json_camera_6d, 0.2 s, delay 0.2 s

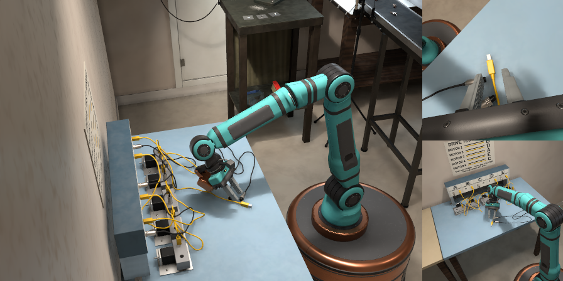R 95 200 1801, 57 78 26, -42 55 -72, 32. Base. Camera 1283, -4 -81 -59
{"arm": {"position": [0.095, 0.200, 1.801], "rotation": [0.704, -0.302, -0.642, -0.421, 0.550, -0.721], "gripper": 0.032}, "base": [0.000, 0.000, 0.000]}

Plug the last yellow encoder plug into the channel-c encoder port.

{"arm": {"position": [0.096, 0.200, 1.802], "rotation": [0.696, -0.280, -0.661, -0.453, 0.543, -0.707], "gripper": 0.027}, "base": [0.000, 0.000, 0.000]}
